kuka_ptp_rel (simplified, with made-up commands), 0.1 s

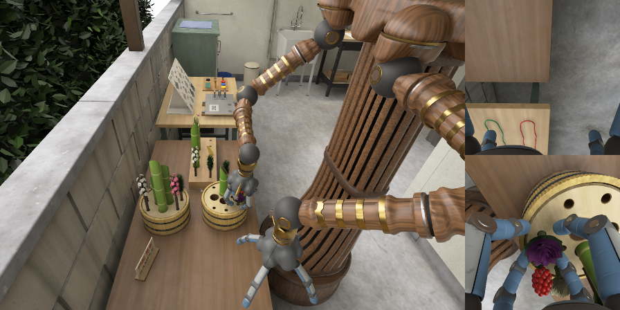R joints 9 49 -96 94 44 -91 156, 487 139 135, 7 -7 -100, 36 -93 9, 55, tips 0 -38 178, 35 0 178, 0 37 178, -34 0 178. L joints 88 92 -127 120 71 -57 80, 428 518 227, 0 -1 -100, -73 -69 0, 195, tips 0 136 159, 138 0 162, 0 -138 162, -138 0 162. Torso joints 500. Base. Camera 633 910 1004, -11 -78 -62, -99 10 5

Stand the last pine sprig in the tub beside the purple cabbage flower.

R: GRIP(61.6)
R: SET_thumb({thumb_x 0.0, thumb_y 1.5, thumb_z 0.9})
R: SET_middle({middle_x 0.0, middle_y -1.6, middle_z 0.7})
